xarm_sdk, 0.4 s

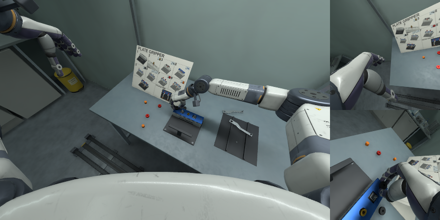R 525 -67 86, 1 -1 -100, 22 98 -1, 17, tips 15 30 124, 24 62 125, 6 62 126, -10 43 56, -22 42 51. L 472 337 413, 0 0 -100, -100 0 0, 96, tips 15 12 123, 21 -106 124, 4 -106 125, -13 -107 122, -28 -104 102. Camera 122 1 628, 58 1 -82, 1 -100 0
right.set_servo_cartesian([524.7, -67.2, 86.1, -179.5, 0.4, 167.4])
right.set_gripper_position(147)
right.move_thumb(14.8, 30.2, 124.2)
right.move_index(24.2, 61.8, 124.9)
right.move_middle(5.7, 61.9, 125.9)
right.move_ring(-10.2, 42.7, 56.1)
right.move_little(-22.0, 42.1, 50.6)
left.set_servo_cartesian([471.7, 336.8, 412.9, -180.0, -0.1, -89.9])
left.set_gripper_position(850)
left.move_thumb(15.0, 12.0, 123.1)
left.move_index(21.1, -105.7, 124.2)
left.move_middle(4.0, -106.2, 125.3)
left.move_ring(-12.6, -106.9, 121.5)
left.move_little(-28.1, -104.4, 102.2)

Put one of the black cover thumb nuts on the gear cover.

right.set_servo_cartesian([524.1, -67.2, 84.2, -179.7, 0.4, 132.5])
right.set_gripper_position(19)
right.move_thumb(17.9, 44.3, 120.2)
right.move_index(22.9, 55.2, 122.9)
right.move_middle(5.7, 54.9, 122.9)
right.move_ring(-10.3, 43.0, 56.1)
right.move_little(-21.6, 42.1, 50.5)
left.set_servo_cartesian([472.3, 336.5, 412.8, -180.0, 0.0, -89.9])
